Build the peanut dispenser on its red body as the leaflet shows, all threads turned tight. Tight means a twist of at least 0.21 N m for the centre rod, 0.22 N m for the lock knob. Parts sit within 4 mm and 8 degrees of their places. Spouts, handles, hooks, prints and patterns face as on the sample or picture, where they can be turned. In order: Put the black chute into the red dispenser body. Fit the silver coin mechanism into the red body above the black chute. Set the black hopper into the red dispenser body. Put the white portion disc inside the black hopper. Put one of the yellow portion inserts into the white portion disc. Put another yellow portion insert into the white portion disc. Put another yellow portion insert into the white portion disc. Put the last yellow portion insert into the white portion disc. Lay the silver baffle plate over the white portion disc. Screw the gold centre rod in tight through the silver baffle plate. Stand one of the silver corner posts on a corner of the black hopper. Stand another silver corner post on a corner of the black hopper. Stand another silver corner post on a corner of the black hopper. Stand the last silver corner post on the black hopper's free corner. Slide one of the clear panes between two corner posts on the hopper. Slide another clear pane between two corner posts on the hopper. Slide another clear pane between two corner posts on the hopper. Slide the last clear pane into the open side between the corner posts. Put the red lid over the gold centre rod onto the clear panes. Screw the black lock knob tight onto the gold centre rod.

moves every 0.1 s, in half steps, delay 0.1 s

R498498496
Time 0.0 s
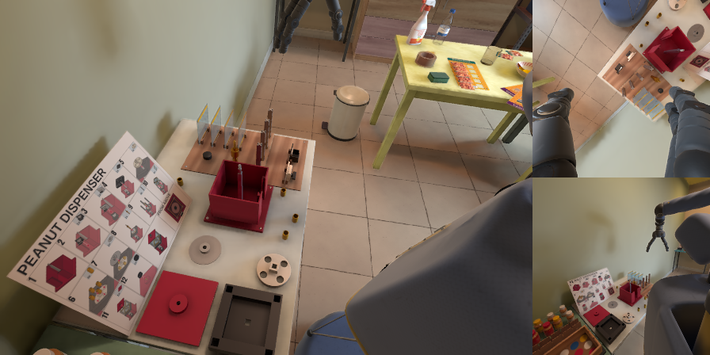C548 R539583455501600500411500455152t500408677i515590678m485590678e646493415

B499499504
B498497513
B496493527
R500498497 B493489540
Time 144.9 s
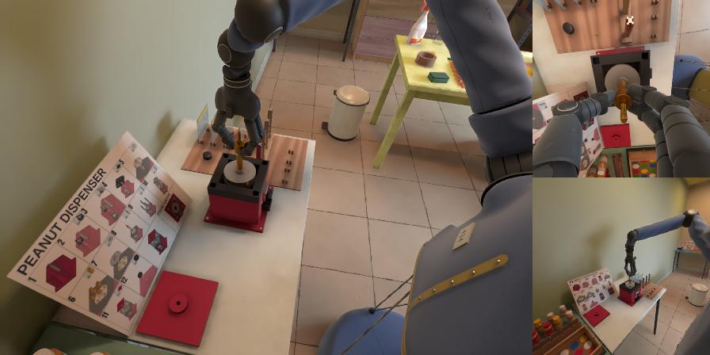C548 R493634403500600500585500447015t500480676i515518677m485519678e591523451

R504498496500596500500
R504498496500596500500e492524517
R506498497500596500500
R504498496500598500500
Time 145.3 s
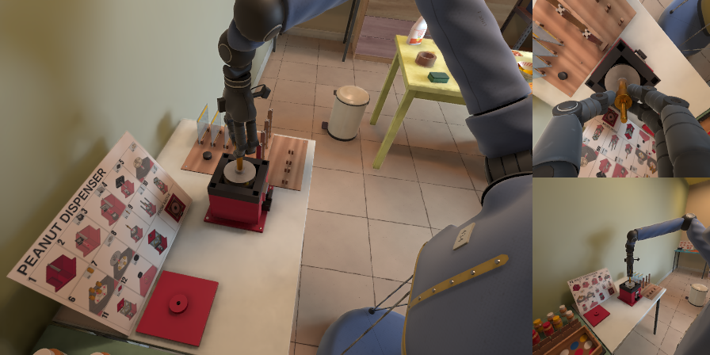C548 R494634403500600500529500404015t500480676i515518677m485519678e590527455

R504498496500598500500e489524515
R504498496500596500500
R503498494500598500500e491520510
R503498494500598500500
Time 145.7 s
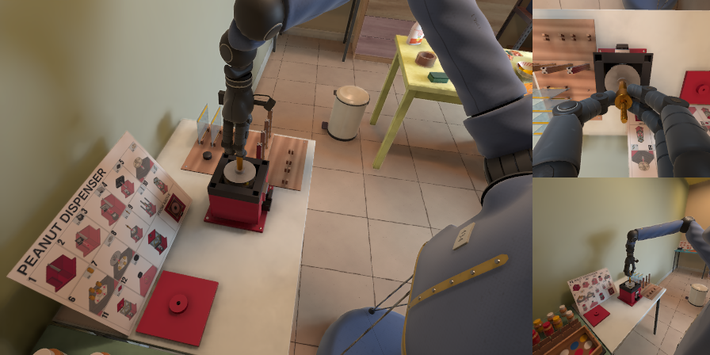C548 R494634403500600500466500406015t500481676i515518677m485519678e589531457

R503498494500592500500
R503498494500590500500e498496496
R501498496500594500500e501486490
R501498496500598500500
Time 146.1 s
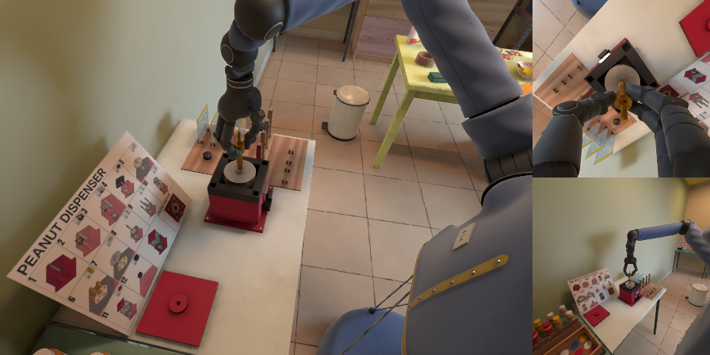C548 R495634402500600500414500449015t500481676i515517677m485520678e588533458

R499498499500580500500i500492497m500483494e495516509
R499498501500554500500
R500496503500538500500t500518492i500496498m500482493
R500496503500536500500
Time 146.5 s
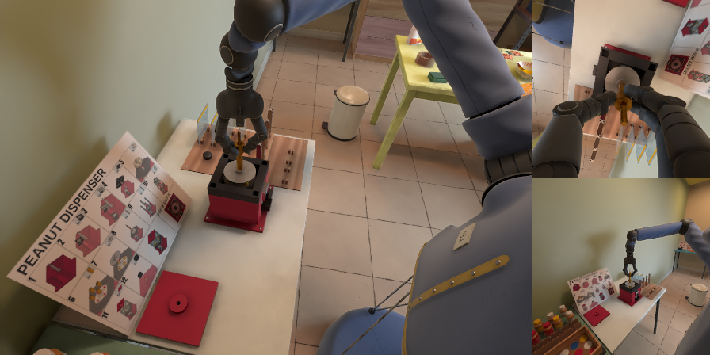C548 R495634401500600500400500503013t500481676i515513676m485522679e587534458

R501498499500488500500
Ri500498499m500480492
hold
hold
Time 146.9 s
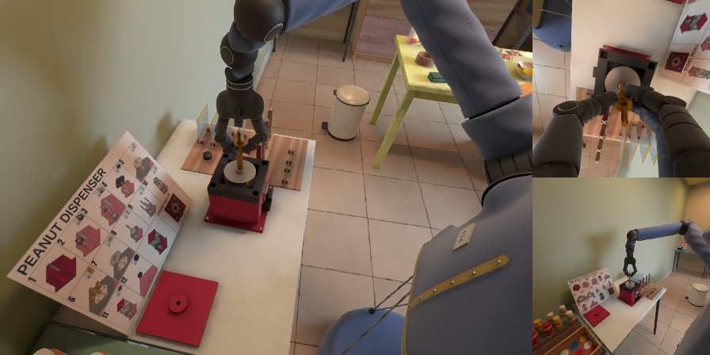C548 R495634401500600500400500504013t500482676i515513676m485523678e587535459

hold
R500496500500506500500t500519492i500496499m500479492e505482488
R500496500500514500500e510468480
R500496500501518501500e509472481
R500496500501514501500m500478492e505482488
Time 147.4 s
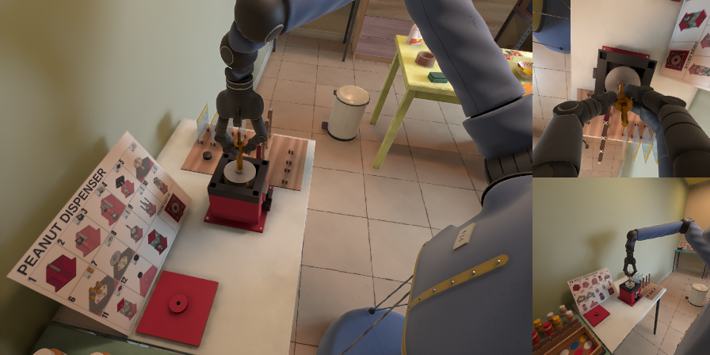C548 R495634401500600500400500510013t500482676i515513676m485523678e588531457

R500496500500508500500
hold
hold
R501496501500504500500t500519491i500498499m500477491e503492494
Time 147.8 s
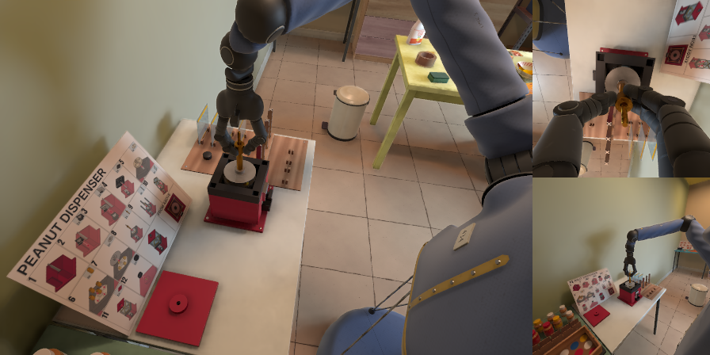C548 R495634401500600500401500516013t500482676i515512676m485523678e589529455

R501496501500508500500e505486488
R500496500500508500500e504486487
R501496501500506500500e504486490
hold
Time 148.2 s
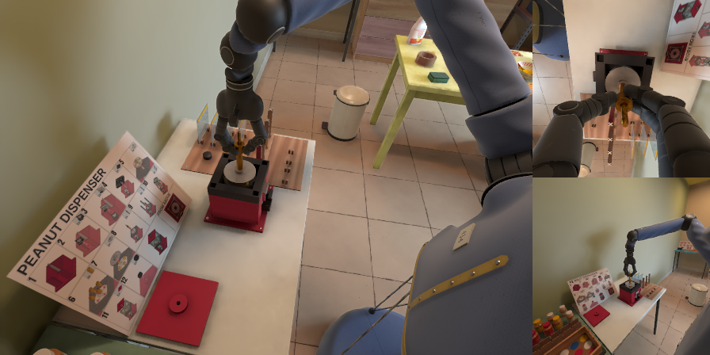C548 R495634401500600500402500520012t500483675i515512676m485523678e590526453

hold
Ri500498500m500475491
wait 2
R501496501500504500500
R501496501500508500500
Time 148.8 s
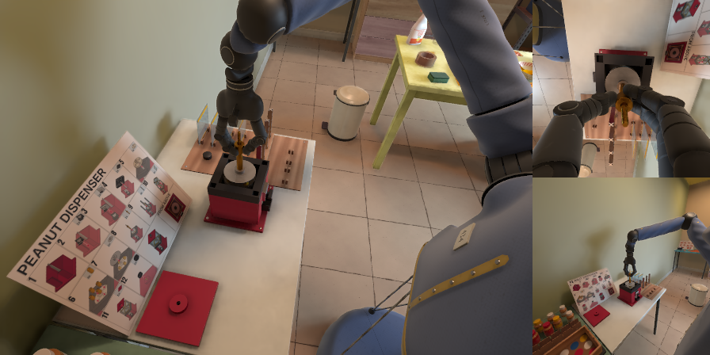C548 R495634401500600500402500521012t500483675i515512676m485524679e590525453

R501498501501508499500
R501498501501508499500t500519492m500474490
hold
hold
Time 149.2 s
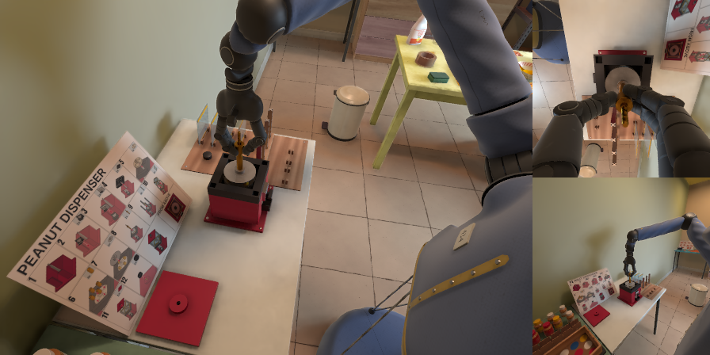C548 R495634401500600500403500526012t500483675i515511676m485524679e590525453

R501498499500500500500
hold
hold
hold
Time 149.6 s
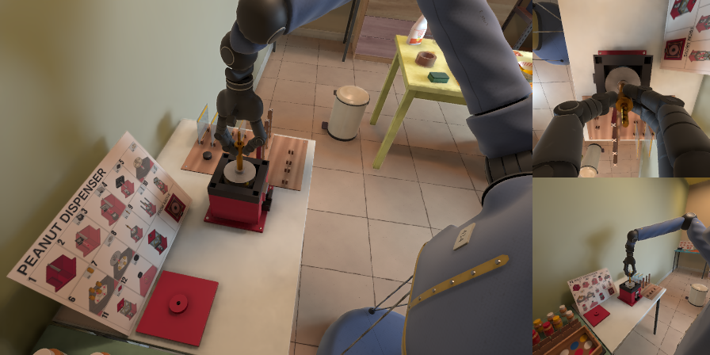C548 R495634401500600500404500526012t500483675i515511676m485524679e590525453

R500498497500500500500
Ri500499500m500473489
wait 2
Rt500518492m500475490
R501498499500500500500t500509497i500500499m500487496
R501496501501498499500t500499500i500501500m500500501
Rt500498500i500502500m500501500
R500492500t500497500i500503501m500503500
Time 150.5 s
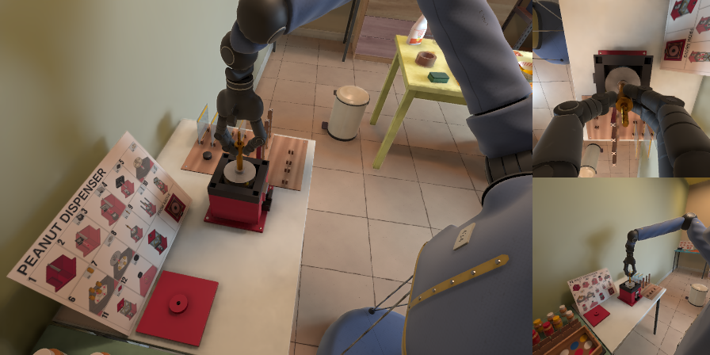C548 R495634401500600500403500525013t500482676i515512676m485525679e590525453

R501476501t500497499i500505500m500504499
R503458500500502500500t500491500i500514501m500508499
R503436497t500484500i500520500m500510499e520464478
R503422500501496501500t500487501i500522500m500505500e532440456
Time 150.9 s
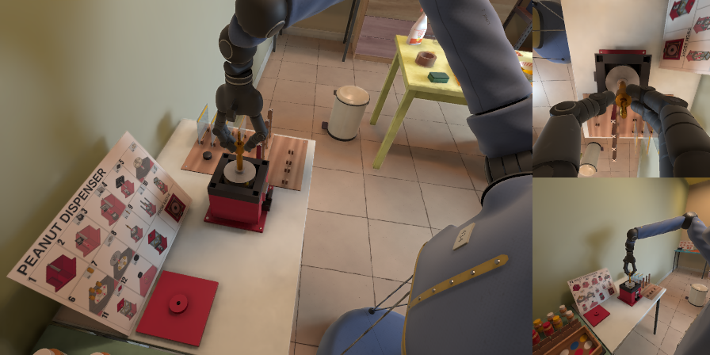C548 R495628401501600500403501525028t500475676i515521677m485530678e593521450

R506424511501476501500t500493501i500511501e538440459
R511444524500454500500i500502501m500499500e536460479
R515468540500440500500e532476494
R516486547500434500500e529488504
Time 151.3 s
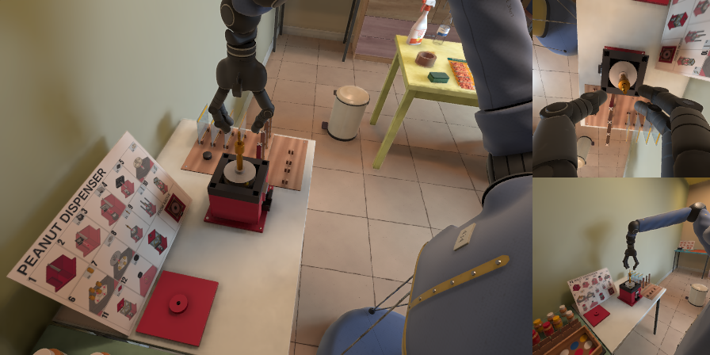C548 R496614405500600500400500502047t500465677i515535678m485534678e601510444

R518494546501430499500e525498514
R519496544501430499500e522500515
R518502543501432499500e522496509
R516508539500430500500e523494505
